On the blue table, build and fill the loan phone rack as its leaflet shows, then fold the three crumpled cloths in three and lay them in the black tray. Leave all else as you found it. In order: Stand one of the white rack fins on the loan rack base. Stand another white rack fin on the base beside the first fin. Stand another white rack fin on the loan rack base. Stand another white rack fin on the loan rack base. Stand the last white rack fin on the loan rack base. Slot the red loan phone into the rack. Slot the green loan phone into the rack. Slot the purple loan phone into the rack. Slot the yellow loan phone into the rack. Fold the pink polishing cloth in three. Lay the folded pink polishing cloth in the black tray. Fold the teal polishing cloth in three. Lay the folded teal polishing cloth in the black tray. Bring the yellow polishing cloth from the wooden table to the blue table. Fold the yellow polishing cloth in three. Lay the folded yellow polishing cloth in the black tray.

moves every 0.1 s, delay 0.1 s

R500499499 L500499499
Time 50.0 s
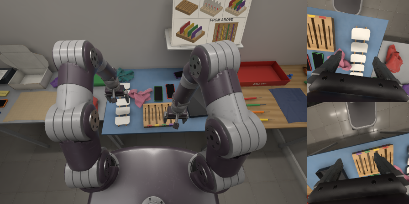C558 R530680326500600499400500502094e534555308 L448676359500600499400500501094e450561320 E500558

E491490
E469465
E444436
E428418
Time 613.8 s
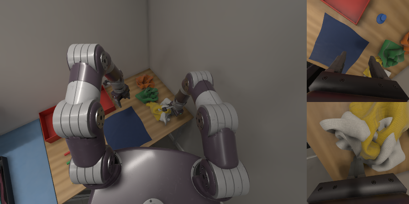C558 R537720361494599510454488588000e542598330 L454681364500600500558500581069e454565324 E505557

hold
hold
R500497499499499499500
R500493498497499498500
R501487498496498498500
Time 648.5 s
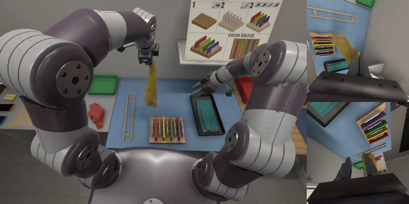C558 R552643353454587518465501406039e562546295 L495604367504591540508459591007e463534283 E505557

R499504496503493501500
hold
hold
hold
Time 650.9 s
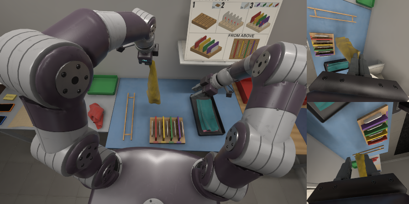C558 R552645352451586518473504404039e563547296 L495605368504591540508459591007e463534283 E505557

hold
hold
hold
hold
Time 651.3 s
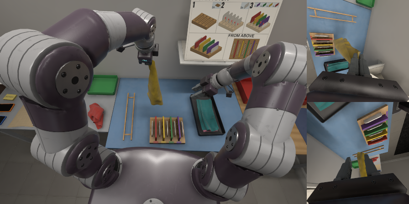C558 R552645352451586518473504404039e563547296 L495605368504591540508459591007e463534283 E505557

hold
hold
hold
hold
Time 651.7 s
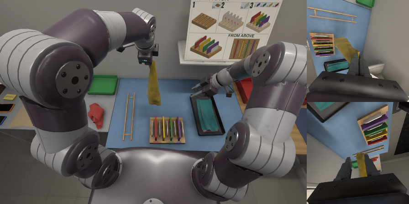C558 R552645352451586518473504404039e563547296 L495605368504591540508459591007e463534283 E505557

hold
hold
hold
hold
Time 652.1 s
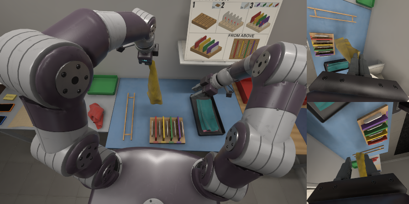C558 R552645352451586518473504404039e563547296 L495605367504591540508459591007e463534283 E505557

hold
hold
hold
hold
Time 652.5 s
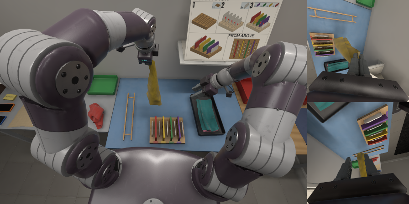C558 R552645352451586518473504404039e563547296 L495605368504591540508459591007e463534283 E505557

hold
hold
hold
hold
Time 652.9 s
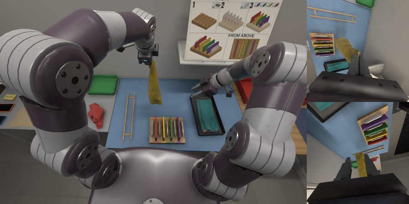C558 R552645352451586518473504404039e563547296 L495605367504591540508459591007e463534283 E505557

hold
hold
hold
hold
